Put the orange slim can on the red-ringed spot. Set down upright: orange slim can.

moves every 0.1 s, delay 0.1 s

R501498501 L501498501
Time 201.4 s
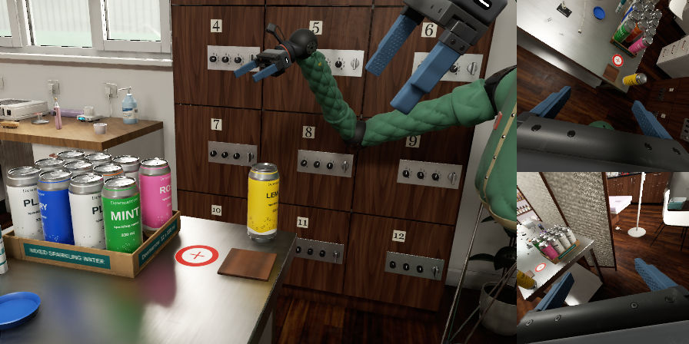C518 R491523550421544458452498588110e601582640 L537512369453586522500475597110e671504305

R501498501 L496500503500499499500
L486502508500498498494
L474504514499496496500
L463506518498495494496
R501499501 L457508521499494493500e421520499
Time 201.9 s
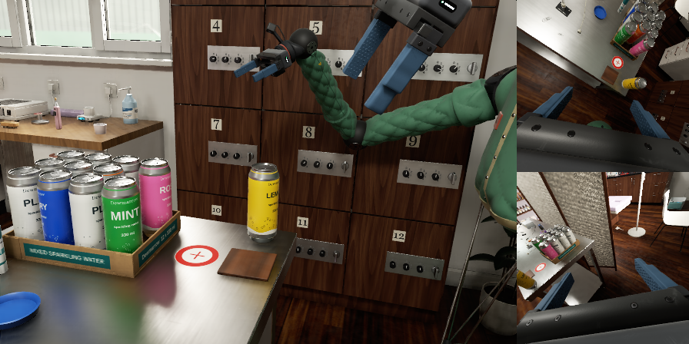C518 R491523550421544458452498588110e601582640 L526514375458589519494477597100e653505304

L456509522499494494500e415531504
L458507521498494494495
L461506520498494494500
L463506520499494495496
R502498500 L462507521499494495500
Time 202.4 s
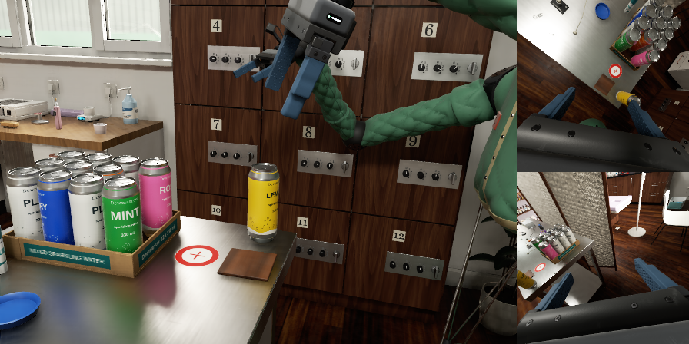C518 R491523550421544458452498588110e601582640 L503519385467593513481480596091e612524311

R502498500 L460507521498494494496
L457507522498494493500e425534539
L456507523498494493495
L456506523498493494500
L456507523498493494496e449504538
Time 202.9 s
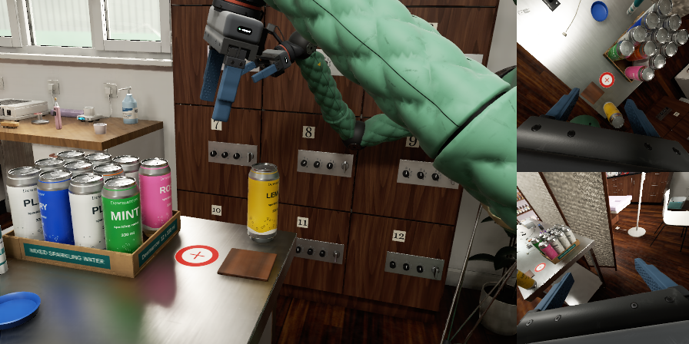C518 R490524550421544458452498588110e601582640 L480524397478597507467485593082e577540330

L455508523498494493500e455487535
L455506522498494494496e460478533
L455507522498493494500e462475534
L455507522499493494496e464471534
R502499501e499501498 L456510522499494494500e466470537
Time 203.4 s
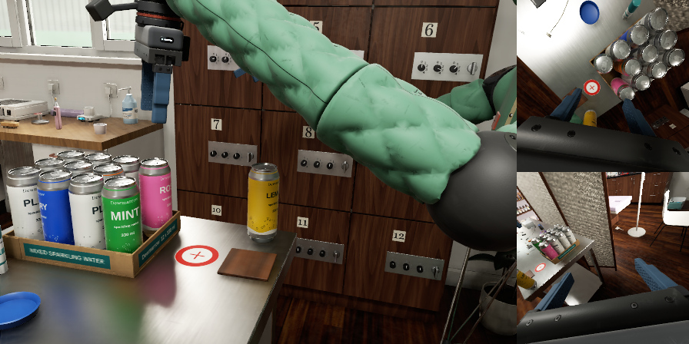C518 R491523550421544458453498588110e601581640 L455529410491600503455494589070e557528348

Re498503497 L457513521499494494497e467471539
L461520518499494495500e470484539
L469526513499495497500e473498535
L482527508499497499500
L493521503
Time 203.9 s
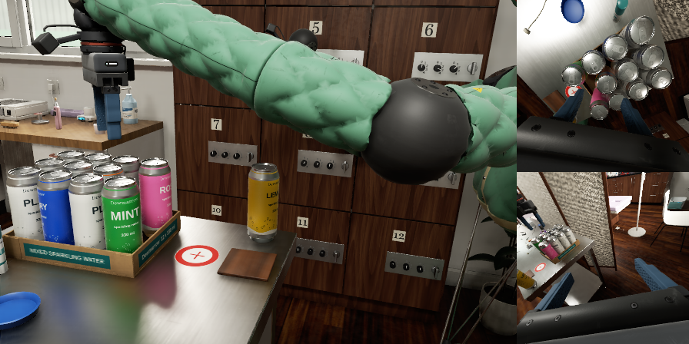C518 R491524550421544458452498588110e601582640 L437542419500600500447500585067e546522363

R502497500 L500512499
hold
L501498501500500500500
hold
hold
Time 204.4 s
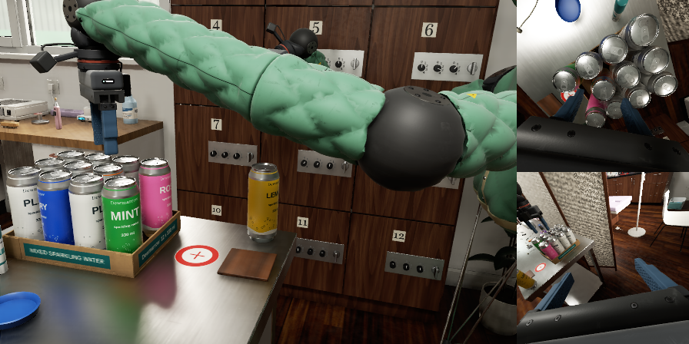C518 R491523550421544458453498588110e601582640 L436545419500600500447500585067e545523363

L502498500
R502498500 L502499500
L502504500
L501511502500501500500
L501516502
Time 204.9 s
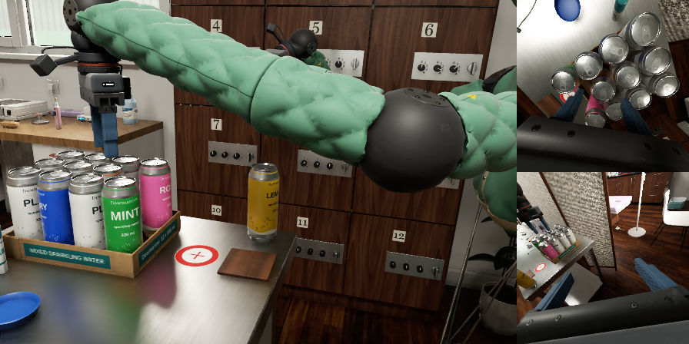C518 R491523550421544458452498588110e601582640 L436548419500600500447500585067e546524362

L501518502
L501516501
L501513501
L501512500
L501512501
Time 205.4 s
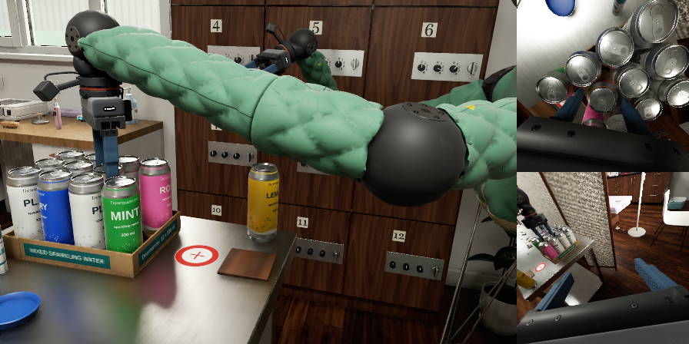C518 R491523550421544458452498588110e601582640 L436557419500600500447500585067e546528361

L502512501
L502510501
L502506500
hold
L501498501
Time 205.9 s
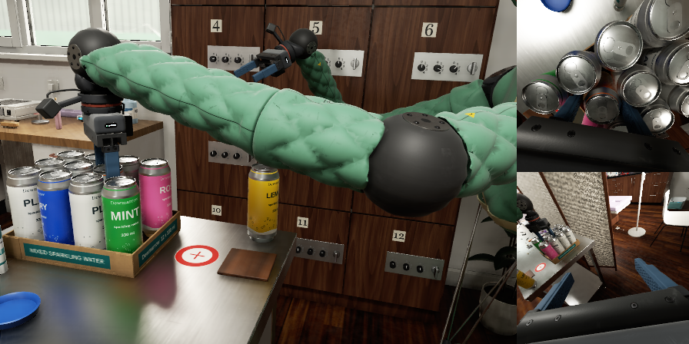C518 R491523550421544458452498588110e601582640 L436562419500600500447500585067e547530361

L501498501500500500460
L501498501500500500460
L502498501500500500460
L501498501500500501490
L501498501500500500490
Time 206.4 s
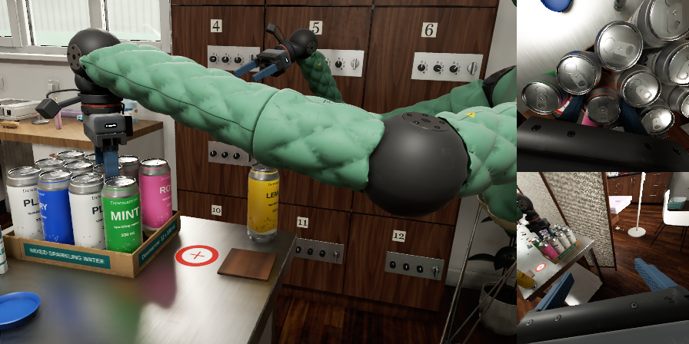C518 R491523550421544458452498588110e601582640 L436562419500600500447500585057e547530361

L501498501500500500490
hold
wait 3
L502488501
L502477501
L502465501
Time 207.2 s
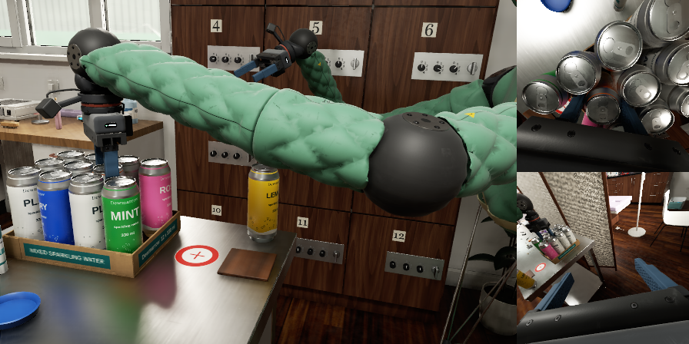C518 R491524550421544458452498588110e601582640 L436560419500600500447500585057e547529361

L501456501
L501452501
L501452501
L502454501e492474514
L502452501e495468513
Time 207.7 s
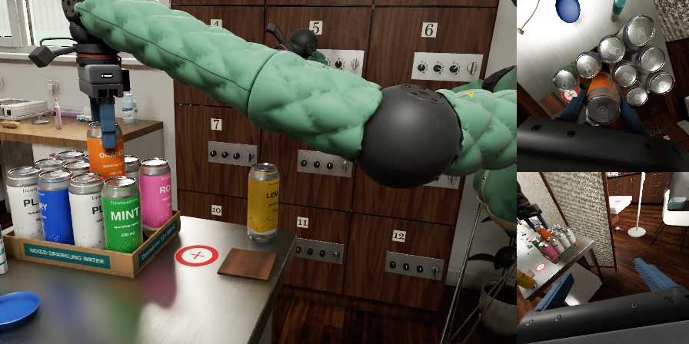C518 R491523550421544458452498588110e601582640 L436538420500600500447500585057e545518364

L504452500e495465513
L509455500e501465508
L522466497e510473494
L536480494e517485481
L544490492e522491474
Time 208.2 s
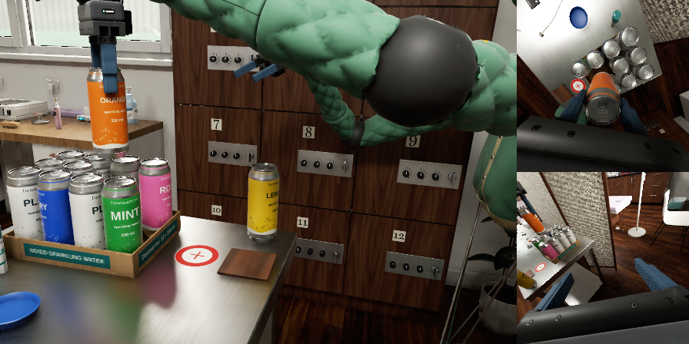C518 R491524550421544458452498588110e601582640 L442519418500600500447500585057e551503359

R501498500 L546494493
L547497494
L547500494
L545506494
L541514494
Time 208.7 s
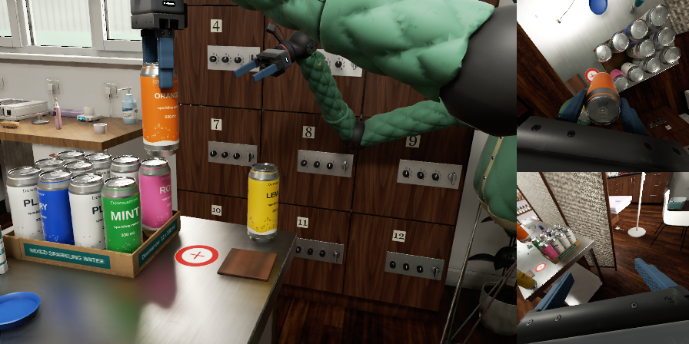C518 R491523550421544458452498588110e601582640 L466518414499600500447500585057e565506342

L526529496
L512543499e507516491
L503551501e503515495
L502551501e502516496
L502546501e500515498
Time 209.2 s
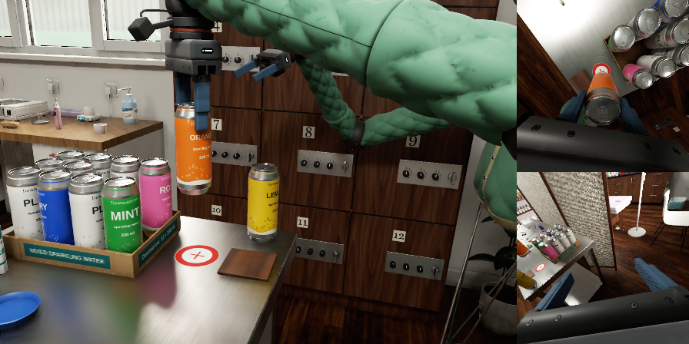C518 R491523550421544458452498588110e601582640 L475539412500600500447500585057e572514335

L502539500e498513500
L502527500e496509502
L502518501
L502507501
L501501501
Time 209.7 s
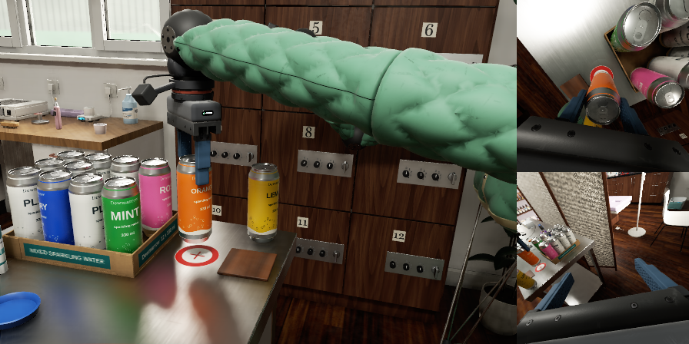C518 R491523550421544458452498588110e601582640 L475557412500600500447500585057e573518333

L501497501
hold
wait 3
L502495501
L503495501
hold
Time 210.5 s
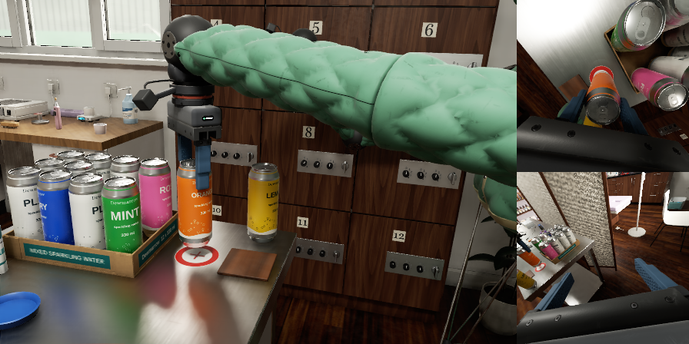C518 R491523550421544458452498588110e601582640 L475556412500600500447500585057e573518333

hold
hold
L502503500
L502508500500501500500
L502511499
L502510499
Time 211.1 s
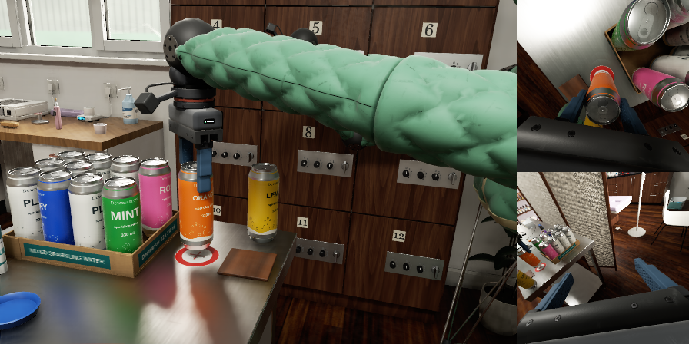C518 R491523550421544458452498588110e601582640 L475559412500600500448500585057e574519332

L502507500
L502503501
L502500501
L501500501500500500522
hold
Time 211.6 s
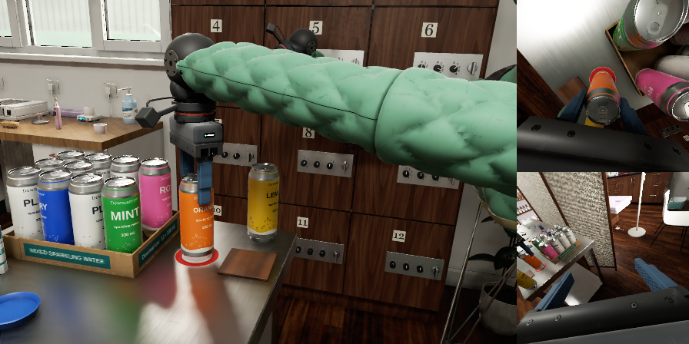C518 R491523550421544458452498588110e601582640 L476563412500600500448500585057e574520332

hold
hold
L502498500
hold
hold
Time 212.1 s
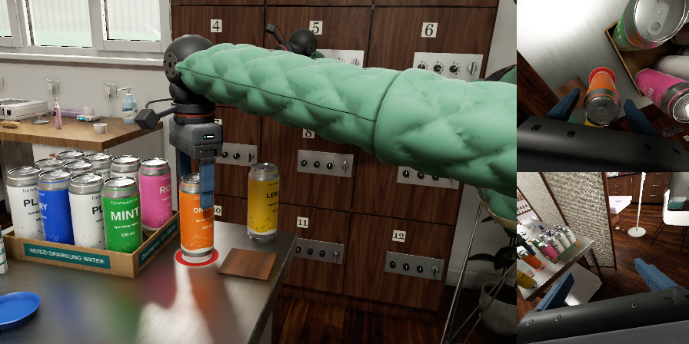C518 R491523550421544458452498588110e601582640 L476564412500600500448500585079e574520332

L501498501
hold
hold
hold
L502487501
L502475501
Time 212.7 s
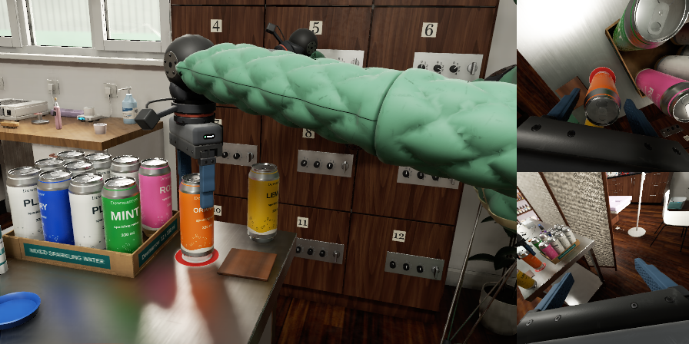C518 R491523550421544458452498588110e601582640 L476563412500600500448500585079e574520332

L502464501500500501500
L504458501499500502509e495488505
L509457502499500507500
L515460503498500512518
L520469503497500515500
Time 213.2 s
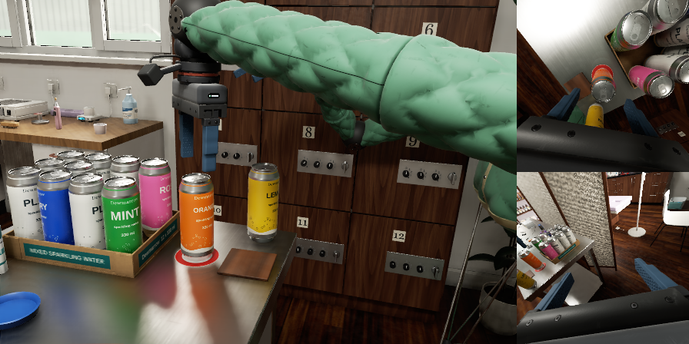C518 R491523550421544458452498588110e601582640 L478544412493600499448497585093e577515330

L521474504497499518509
L521479504497499517500
L519479504497500516503
L515483504498500513500
L511488503499500509500
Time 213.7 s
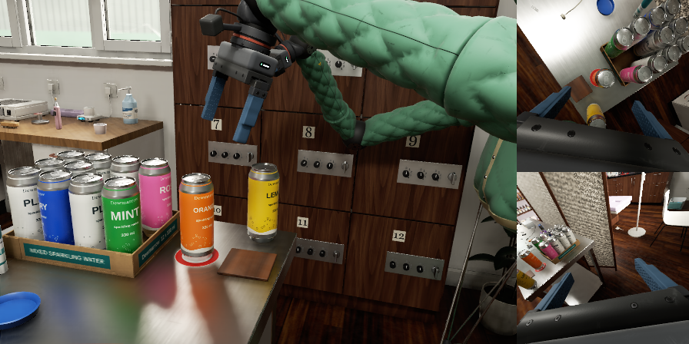C518 R491523550421544458452498588110e601582640 L488532413463593494450485585109e587516323

L506493502
hold
L502499501500500500500
hold
hold
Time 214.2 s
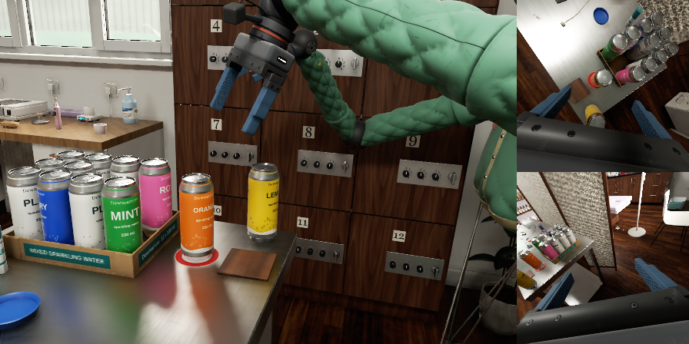C518 R491524550421544458452498588110e601582640 L490530414458591494451483585109e588516322

hold
hold
L501498501
hold
hold
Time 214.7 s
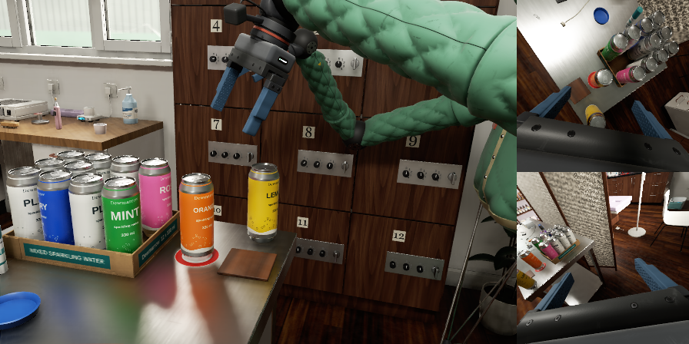C518 R491523550421544458452498588110e601582640 L490530414458591494451483586109e588516322

hold
hold
hold
hold
hold
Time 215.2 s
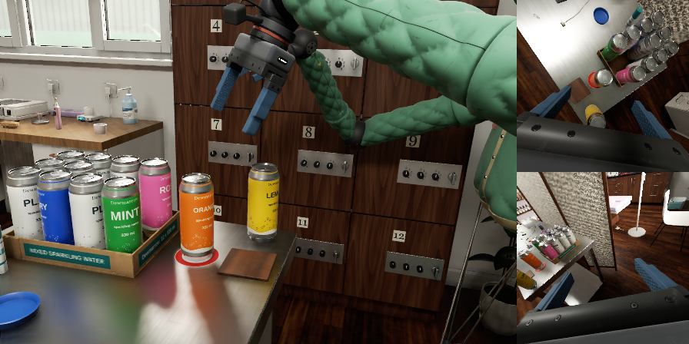C518 R491523550421544458452498588110e601582640 L490530414458591494451483586109e588516322

done
